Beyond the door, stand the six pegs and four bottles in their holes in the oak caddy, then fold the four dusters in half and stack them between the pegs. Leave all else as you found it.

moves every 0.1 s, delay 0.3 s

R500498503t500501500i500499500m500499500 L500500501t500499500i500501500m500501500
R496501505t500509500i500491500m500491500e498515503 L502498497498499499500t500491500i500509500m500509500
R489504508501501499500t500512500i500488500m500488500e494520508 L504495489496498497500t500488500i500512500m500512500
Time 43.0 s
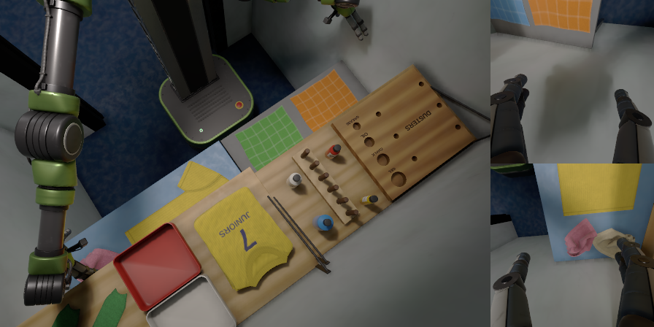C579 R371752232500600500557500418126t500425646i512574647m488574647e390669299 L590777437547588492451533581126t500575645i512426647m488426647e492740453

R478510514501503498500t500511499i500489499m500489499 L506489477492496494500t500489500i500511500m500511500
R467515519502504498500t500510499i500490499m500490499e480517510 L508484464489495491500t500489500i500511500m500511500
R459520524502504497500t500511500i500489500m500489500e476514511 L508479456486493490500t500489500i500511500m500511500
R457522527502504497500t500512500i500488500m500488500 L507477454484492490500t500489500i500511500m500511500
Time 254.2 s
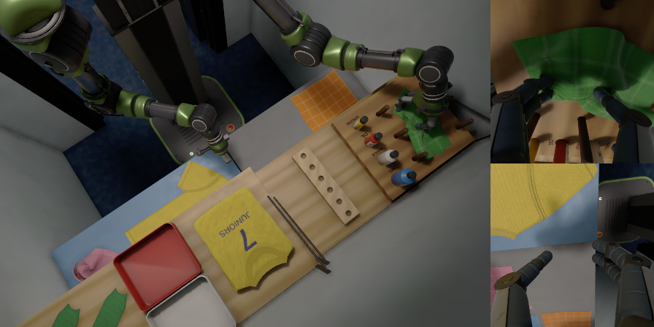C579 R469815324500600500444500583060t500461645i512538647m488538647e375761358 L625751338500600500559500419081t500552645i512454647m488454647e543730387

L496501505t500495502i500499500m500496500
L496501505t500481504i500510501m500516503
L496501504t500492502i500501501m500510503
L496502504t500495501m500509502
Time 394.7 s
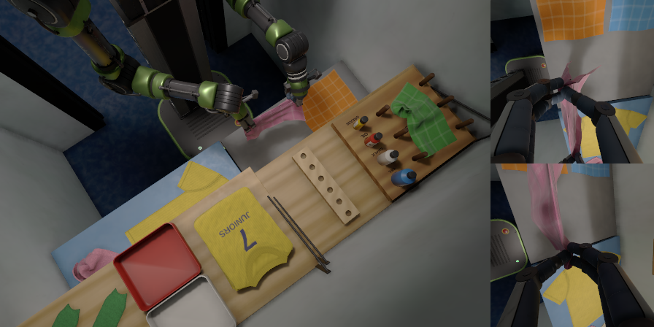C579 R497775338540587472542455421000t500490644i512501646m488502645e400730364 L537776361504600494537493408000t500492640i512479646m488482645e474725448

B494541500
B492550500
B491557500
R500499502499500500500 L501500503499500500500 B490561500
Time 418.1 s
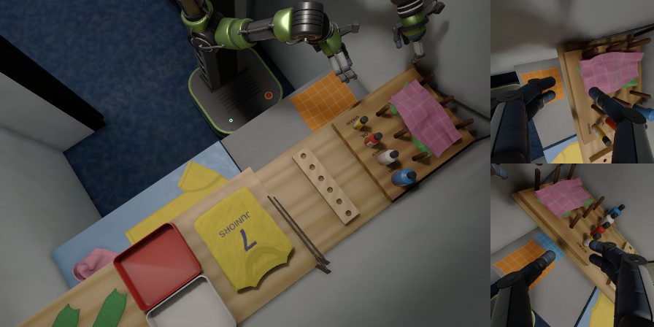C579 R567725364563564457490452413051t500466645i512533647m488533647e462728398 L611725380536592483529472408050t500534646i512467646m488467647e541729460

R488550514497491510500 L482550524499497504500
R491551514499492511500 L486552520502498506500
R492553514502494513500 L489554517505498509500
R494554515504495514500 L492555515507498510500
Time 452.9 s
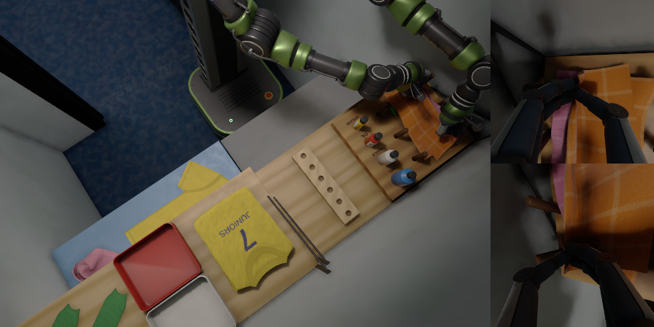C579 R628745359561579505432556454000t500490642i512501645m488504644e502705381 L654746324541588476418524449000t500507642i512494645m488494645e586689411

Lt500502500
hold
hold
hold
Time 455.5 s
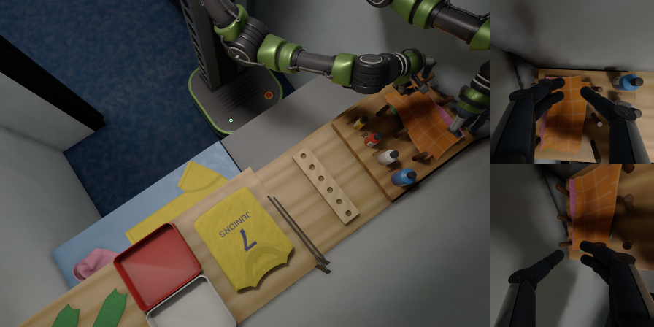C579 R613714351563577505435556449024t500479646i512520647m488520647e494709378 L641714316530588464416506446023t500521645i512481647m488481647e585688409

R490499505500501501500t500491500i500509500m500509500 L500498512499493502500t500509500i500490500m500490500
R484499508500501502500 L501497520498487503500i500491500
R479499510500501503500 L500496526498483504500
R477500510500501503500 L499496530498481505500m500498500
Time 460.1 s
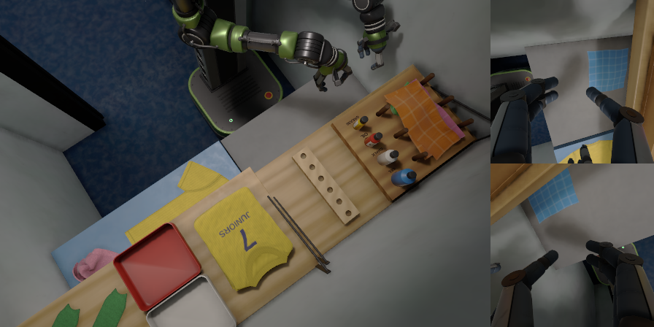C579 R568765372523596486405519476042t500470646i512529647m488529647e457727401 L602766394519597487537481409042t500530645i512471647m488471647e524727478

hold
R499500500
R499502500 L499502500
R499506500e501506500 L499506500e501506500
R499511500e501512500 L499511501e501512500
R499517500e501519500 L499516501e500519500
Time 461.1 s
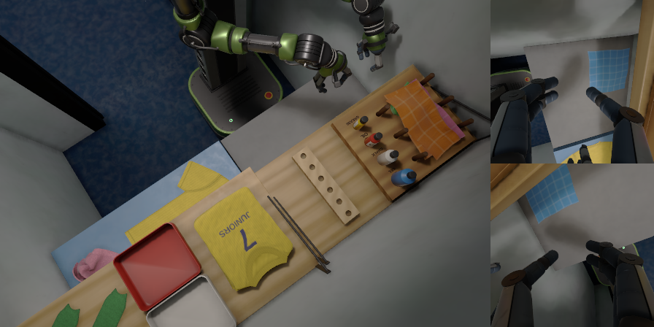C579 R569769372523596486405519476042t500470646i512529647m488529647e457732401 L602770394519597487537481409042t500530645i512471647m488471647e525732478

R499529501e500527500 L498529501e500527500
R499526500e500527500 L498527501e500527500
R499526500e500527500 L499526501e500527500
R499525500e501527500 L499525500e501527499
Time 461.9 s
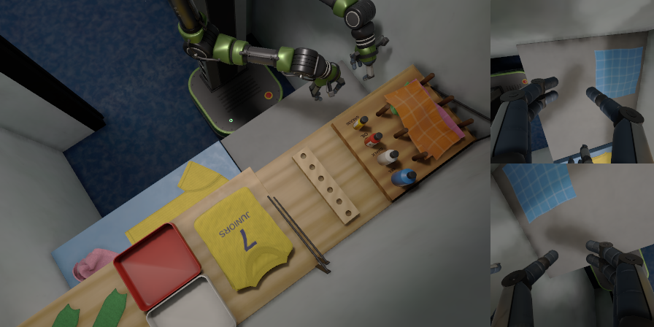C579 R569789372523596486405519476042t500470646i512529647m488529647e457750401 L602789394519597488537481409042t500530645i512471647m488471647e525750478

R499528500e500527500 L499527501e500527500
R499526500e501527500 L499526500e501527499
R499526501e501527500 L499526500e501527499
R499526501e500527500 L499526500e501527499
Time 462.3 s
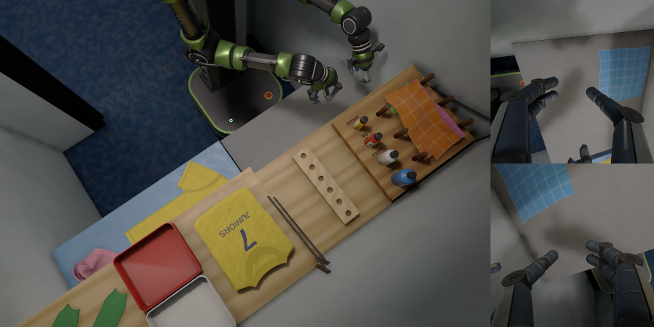C579 R569798372523596486405519476042t500470646i512529647m488529647e457759401 L602798394519597488537481409042t500530645i512471647m488471647e524759478

R499526501e501527500 L499526500e501527499
R499526500e500527500 L499526501e500527500
R499526500e501527500 L499526501e500527500
R499526500e501527500 L499526501e500527500
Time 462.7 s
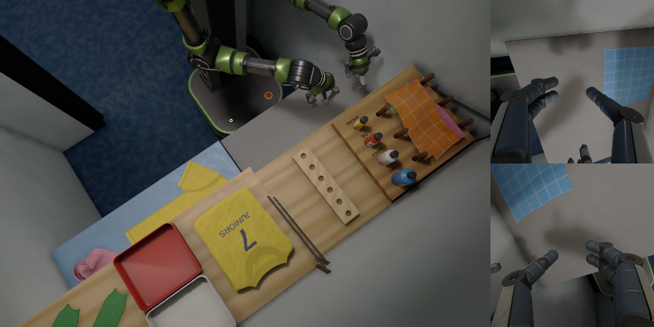C579 R569806372523596486405519476042t500470646i512529647m488529647e457768401 L602807394519597488537481409042t500530645i512471647m488471647e525768478

R499526500e501527500 L499526500e501527499
R499525501e501527500 L499525500e501527499
R499525501e501527500 L499525500e501527499
R499526501e501527500 L499526500e501527499
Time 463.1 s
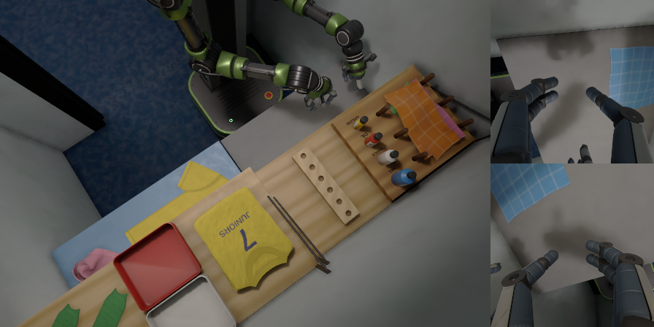C579 R569815372523596486405519476042t500470646i512529647m488529647e457777401 L602816394519597487537481409042t500530645i512471647m488471647e524777478

R499526500e501527500 L499526501e500527499
R499527500e501527500 L499526501e500527499
R499525500e501527500 L499524501e501527499
R499521500e501527500 L499521500e501527499
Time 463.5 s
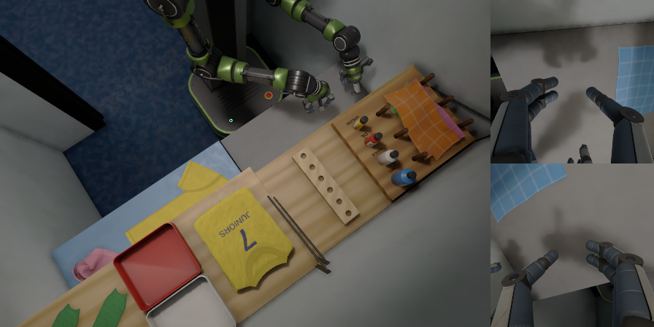C579 R569824372523596486405519476042t500470646i512529647m488529647e457786401 L602824394519597488537481409042t500530645i512471647m488471647e525786478

R499516500e501522500 L500516500e501523499
R499510500e501515500 L500510500e501515499
hold
hold
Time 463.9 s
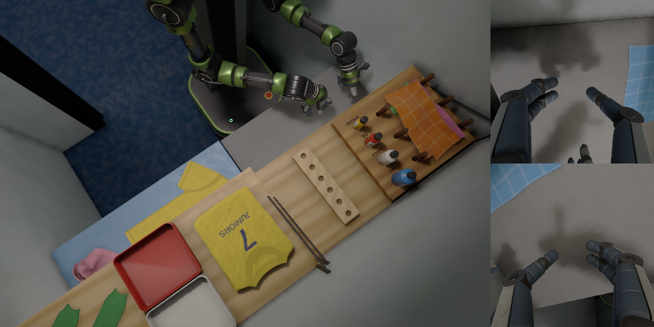C579 R569832372523596486405519476042t500470646i512529647m488529647e457794401 L602832394519597487537481409042t500530645i512471647m488471647e525794478

hold
R502501498 L501501498
R505502494501501500500 L504502494500500501500
R509503489501502501500 L508503488
R512504485501503501500 L512504484
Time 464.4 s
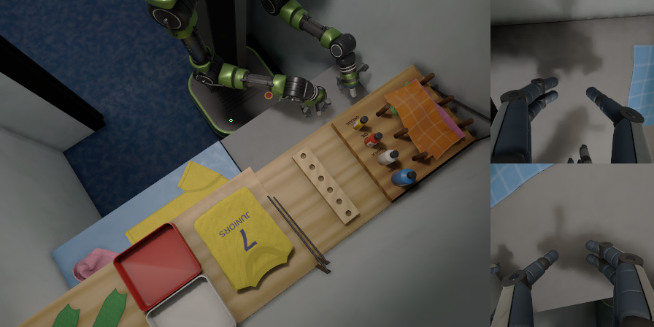C579 R568834372523596486405519476042t500470646i512529647m488529647e457796401 L602834394519597487537481409042t500530645i512471647m488471647e525796478

R514505482501503501500 L514504482500500501500
R514504481501503501500 L514504481501500501500
R514505481501503501500 L514504481501500502500
R514505481501503501500 L514504481
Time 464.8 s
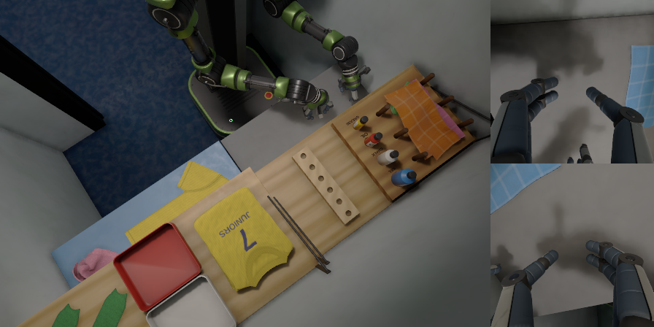C579 R572835369521597486404518479042t500470646i512529647m488529647e462795399 L605835390518598488537482409042t500530645i512471647m488471647e529797473

R514505482501503501500 L515505482
R514505481501503501500 L514505482500500501500
R514504481501503501500 L514504481500500501500
R515504481501503501500 L514504480500500502500
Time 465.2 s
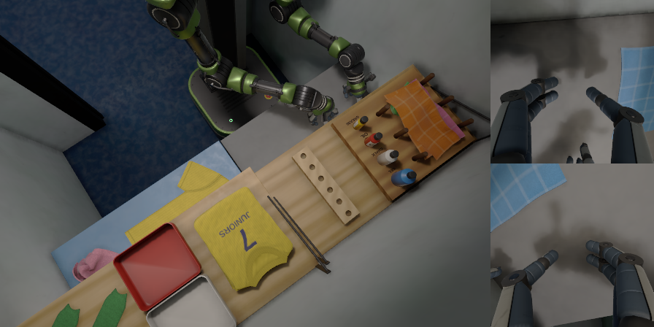C579 R577837362520597487403517482042t500470646i512529647m488529647e469793396 L610837384516598489538483409042t500530645i512471647m488471647e535797467

R514504481501503502500 L514504480501500502500
R514503481502503502500 L515503481501500503500
R514503481502503503500 L515502481502500503500
R514502481503503504500 L515502481502500503500
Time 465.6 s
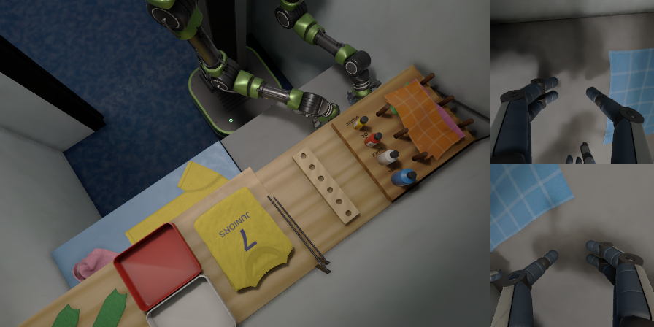C579 R582839356518598488402516486042t500470646i512529647m488529647e476791392 L615839377514598489538484409042t500530645i512471647m488471647e541797461

R514502482504502504500 L514502480503500503500
R514502481504502504500 L514502480503500503500
R514502481504502504500 L514501480503500503500
R514501481504503504500 L514501480503500503500
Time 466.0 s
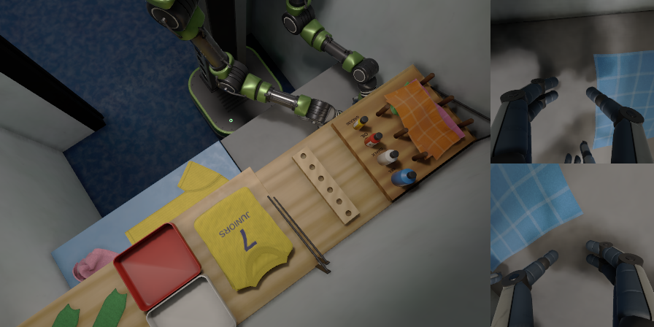C579 R587840350513599490401512489042t500470646i512529647m488529647e484786387 L620840371511599491539488409042t500530645i512471647m488471647e548795453

R514501482504502504500 L514502480503500503500
R514502482504502504500 L514502480503500503500
R514503481503502505500 L514503481503500504500
R513504481503502505500 L513504481503500504500
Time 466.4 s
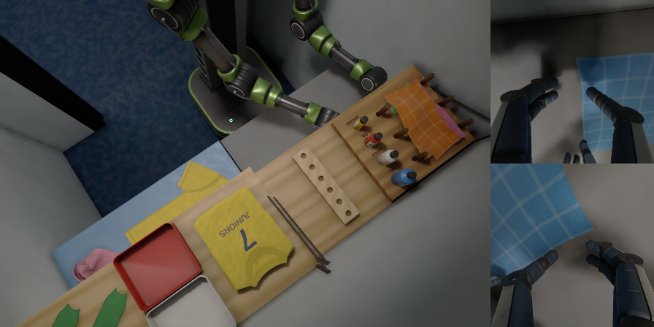C579 R592841343508600495401508492042t500470646i512529647m488529647e493780382 L625841364507600495539493408042t500530645i512471647m488471647e556792445

R511504484503501505500 L511504484503500504500
R508504488502500504500 L508504488503500504500
R504502493 L504502493
hold
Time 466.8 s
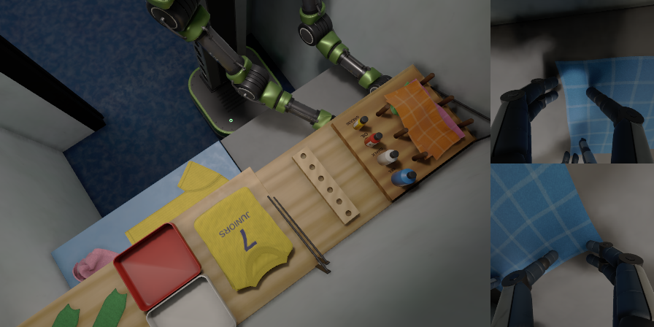C579 R597843337502600499400502495042t500470646i512529647m488529647e503770375 L630843358502600499539498408042t500530645i512471647m488471647e563787437

hold
hold
hold
hold
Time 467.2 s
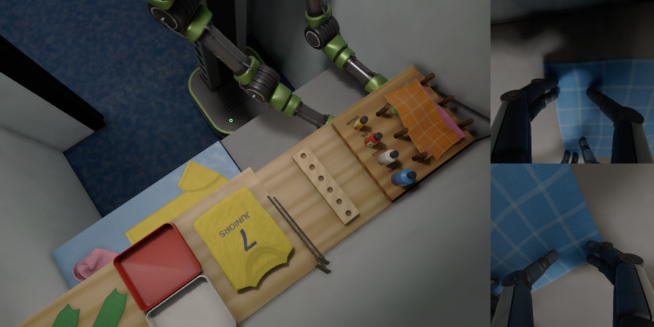C579 R598844335499600500400499494042t500470646i512529647m488529647e507765373 L632844356499600501539501408042t500530645i512471647m488471647e566785435

hold
hold
R498499501
hold
R498499501
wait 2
R498500501 L499500500
R498501501 L499502500
R498503501t500500499 L499504500
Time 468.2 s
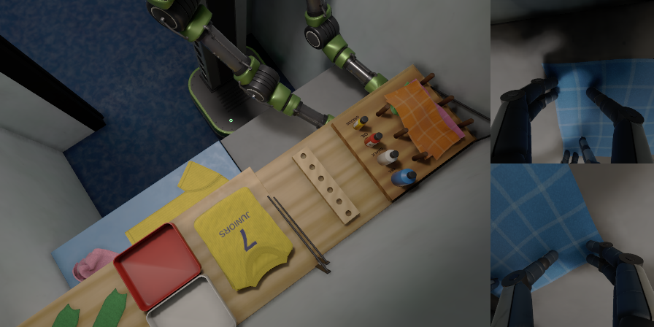C579 R598844335499600500400499495042t500470646i512529647m488529647e506766373 L632844356499600501539501408042t500530645i512471647m488471647e566785435

R498505501 L499506500
R498506501 L499508501
Ri500501500m500501500 Li500501500
R498505501 L499506501
hold
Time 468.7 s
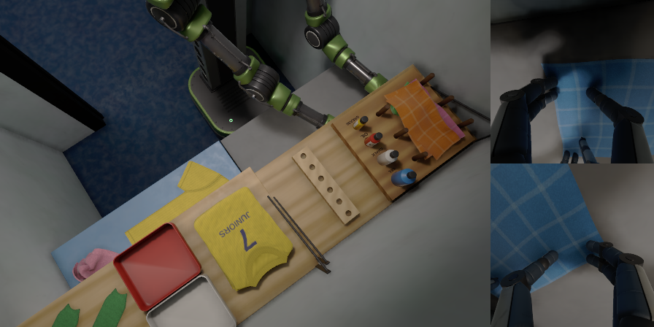C579 R598844335500600499400500495042t500470645i512529647m488528646e507765372 L632844355500600501539501408042t500530645i512470647m488471647e566785434

Lt500501501
Rt500500501m500501501 Lm500501500
Li500502500
Rt500505500i500497500m500497500 Lt500502501
Rt500509498i500493499m500493499
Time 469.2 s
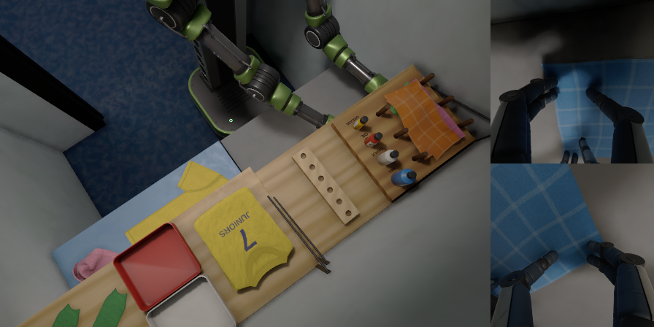C579 R598844335500600500400500495042t500470645i512529646m488529646e507764372 L632844355500600501539501408042t500529645i512470646m488470646e566785434

Rt500508498 Lm500502500
Rt500507498i500493499m500493499 Lt500497500i500505500m500504500
Rt500510497i500488498m500488498 Lt500495500m500505500
Rt500516494i500483496m500483496
Rt500497503i500502501m500502501 Lt500499500i500501500m500505500
Rt500496504 Lm500505500
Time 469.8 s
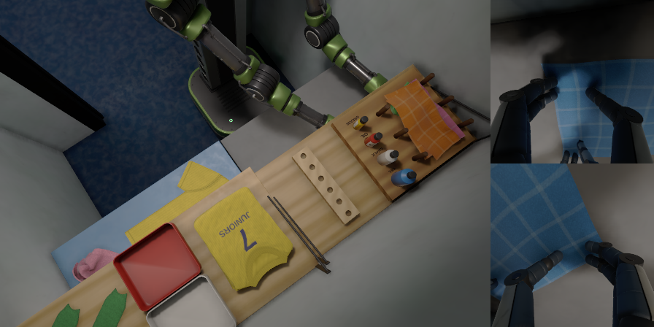C579 R598844335499600500400499495031t500479643i512526646m488526646e507764372 L632844355500600500539500408041t500529646i512470647m488470647e566785434

Rt500496504
Rt500501502 Lt500498500i500502500m500502500
R498504501t500501501 Lt500489497i500508498m500508498
Rt500502501 Lt500481494i500514496m500514496
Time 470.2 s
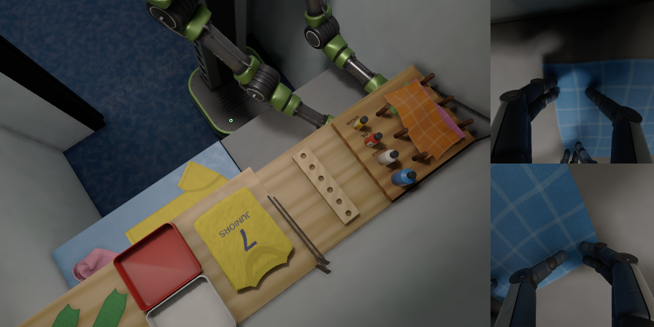C579 R598844335499600500400499495022t500484644i512522645m488523645e507764372 L632844355500600501539501408041t500529646i512470647m488472647e566785434

Rt500503501 Lt500478492i500517495m500518495
Lt500484494i500514497m500518496
Rt500504501 Lt500491497i500509498m500518496
R499500500500500500500t500501499i500499500m500500501 L499500500500500500500t500509507i500495504m500494502
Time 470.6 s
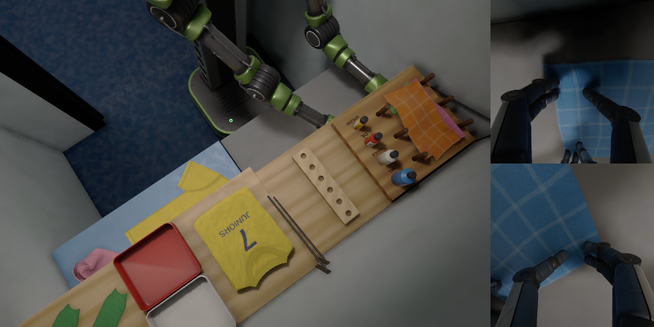C579 R599844335500600500400500495022t500486645i512525646m488525646e507764372 L631844356499600501539502408022t500516642i512479644m488474645e566785434

Rt500509496i500492499m500493499 L499499500t500509508i500496505
Rt500516492i500486497m500486497 Lt500506506i500497504
Rt500518490i500484495m500483495 Lt500501502i500501502m500493502
Rt500513494i500487496m500486496 Lt500498501i500503501m500497501
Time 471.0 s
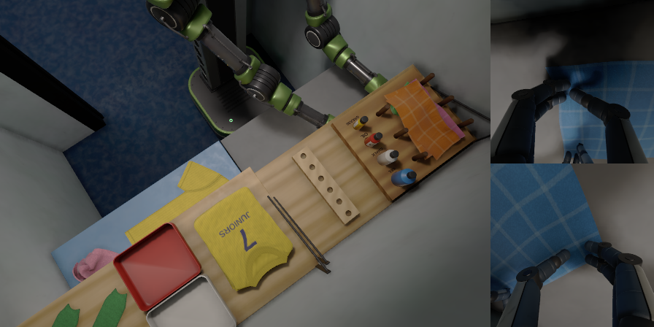C579 R599844335500600500400500495020t500489645i512526646m488526646e507765372 L632845356499600501539502408008t500510642i512487644m488482644e566785434

Rt500507497m500491497 Li500504501
Rt500505499i500494499 Lt500500501i500501501m500503501
R499498500t500500501i500497499m500497499 L498501500t500519500i500486499m500502500
R499496500t500484506i500507502m500507502 L499500499499500499500t500529499i500476499m500495500
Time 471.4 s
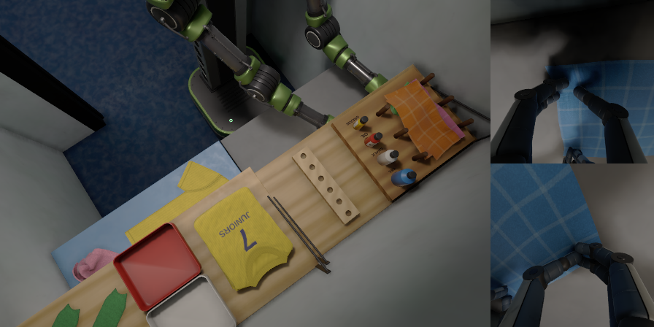C579 R599844335500600500400500495000t500505637i512511643m488512643e507765372 L632844356499600501539502408012t500510645i512487647m488474646e566785434

R499496500500500501500t500469507i500517503m500517503 L499499498t500530499i500474499m500494500
Rt500466506i500519503m500519503 Lt500523498m500494500
Li500496500m500498500
R498498501 Lt500497501i500504501
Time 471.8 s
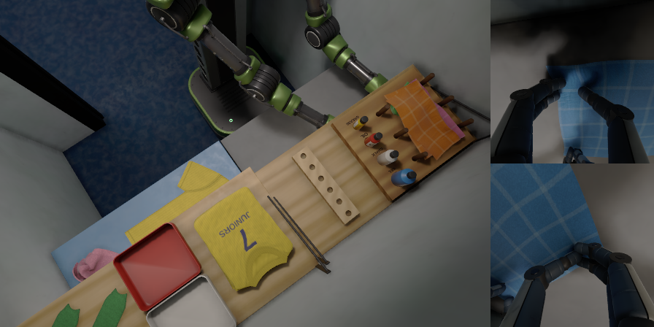C579 R599844335500600500400500495000t500497641i512514644m488514644e507765372 L632844355499600501539501408038t500528645i512473646m488472647e566785435

Rt500496500 Lt500490502i500506501
Lt500489502
Li500503500
hold
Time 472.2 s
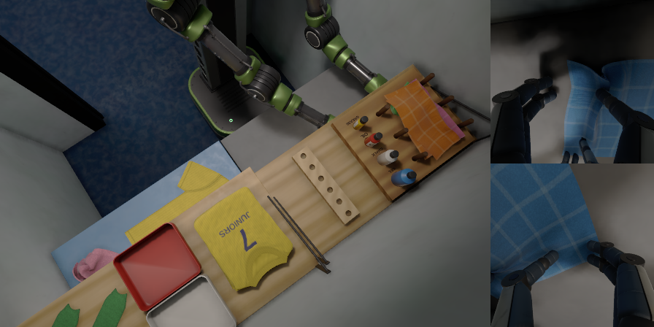C579 R599843335499600500400499495044t500469646i512530647m488531646e507765372 L632844355500600501539501408057t500541644i512465646m488469647e566785434

Lt500498500
Lt500498500
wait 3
L499500501
R498501500 L499502501
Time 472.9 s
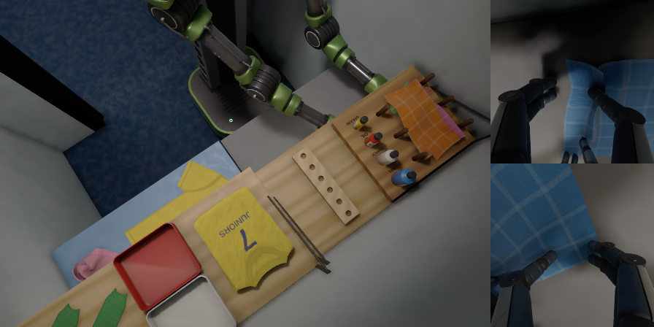C579 R599843335499600500400499495046t500468645i512531647m488531646e507765372 L632844355500600500539500408046t500532646i512469647m488469647e566785435

R498504500 L499504501
R499505500 L499506501
R499506501 L499507501t500499500
R499507501
L499506501
R498506501i500499500 L499505501
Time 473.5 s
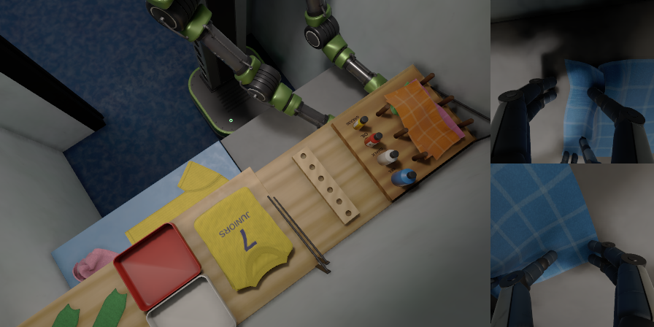C579 R599844335499600499400499495046t500469645i512531646m488531646e508763372 L632844355500600500539499408046t500532645i512469647m488469646e566785434

Rt500498501m500498501
hold
Rt500497501i500498501
Lt500500501
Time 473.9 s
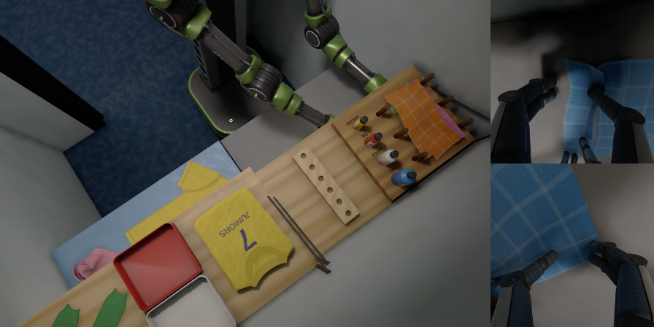C579 R599844335499600499400499495046t500469645i512532646m488532646e509762372 L632844355500600500539500408046t500531645i512469646m488469646e566785434

Ri500498500m500497500
R498506501t500497500i500498500 Lt500501500i500501500
Lt500501500m500501500
R498505501t500496500i500498500
Ri500498500 L499505502500500500500
Rt500497501 Lt500501501
R498504501t500497501i500498500
Lt500501501m500501501
hold
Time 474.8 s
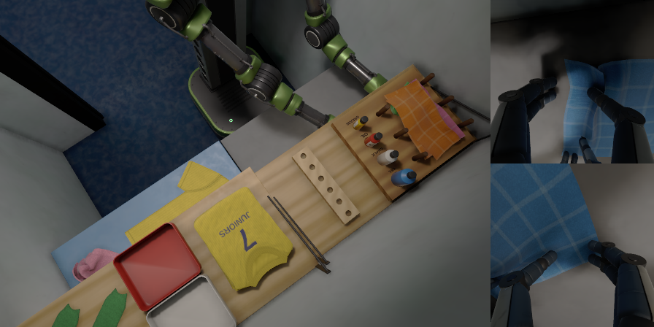C579 R599844335499600500400499495046t500468645i512531646m488531646e509763372 L632844355500600499539499408045t500532645i512469646m488469646e566785435

hold
Rt500503501i500494500m500494500 L499506501t500495500i500504500m500505500
Rt500504500i500495500m500495500 Li500505500
Rt500505500i500495500 Lt500494500
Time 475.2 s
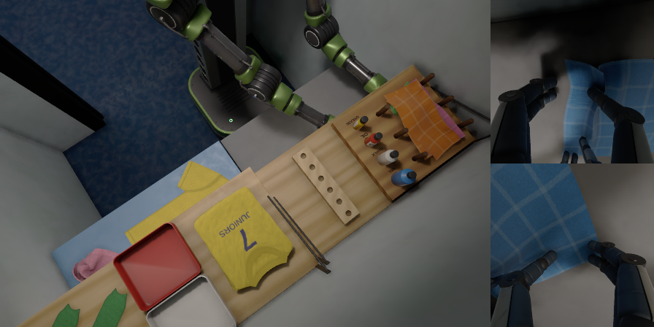C579 R599844335499600500400499495046t500468645i512531646m488531646e508763372 L632844355500600499539499408045t500532646i512469646m488469647e566785435

Rt500506500i500495500m500495500 Lt500499500i500505500
Rt500501500 Li500504500
Rm500495500 Li500504500
Ri500494500m500494500 Li500504501m500501500
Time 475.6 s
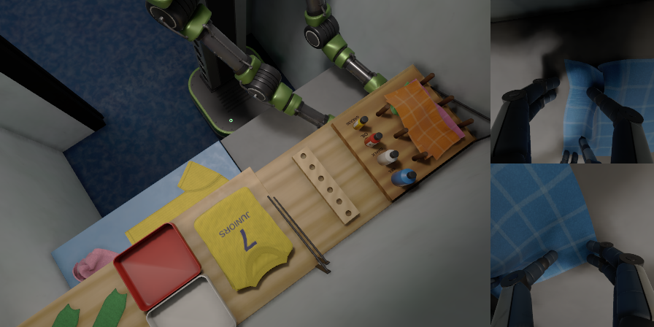C579 R599844335499600500400499495042t500470646i512529647m488529647e508763372 L632844355500600499539499408042t500531646i512475646m488469647e566785435

Li500504500
Ri500494500m500494500 Li500505500
Rt500506498i500495498m500495498 Li500506500
Rt500515496i500488497m500488497
Rt500522493i500483495m500483495 Li500506500
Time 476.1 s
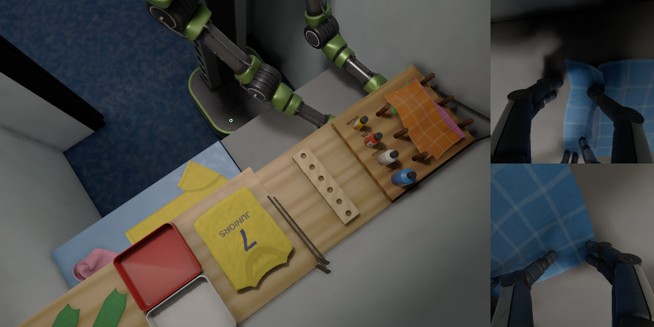C579 R599844334499600499400499495041t500469646i512527647m488526647e508763372 L632844355501600499539499408040t500531646i512479647m488469647e566785435

Rt500519494i500483495m500483495 Li500506500
Rt500513496i500485496m500485496 Li500507500
Rt500494505i500502503m500507503 Li500507499
R500500500t500492506i500507504
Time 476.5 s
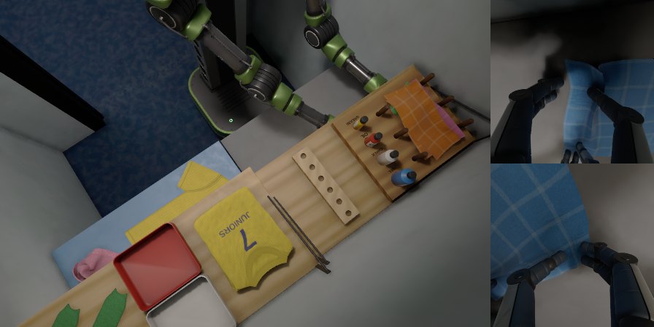C579 R598845335499600500400499495008t500489640i512514643m488514643e508763372 L632844355501600499539499408040t500531646i512479647m488470647e566785435

Rt500494505i500508503 Li500507499
Rt500499502 Lt500496499i500504499m500502500
Rt500501502i500505502 Lt500489497i500509497m500507498
Rt500501502 Lt500482495i500515495m500513497
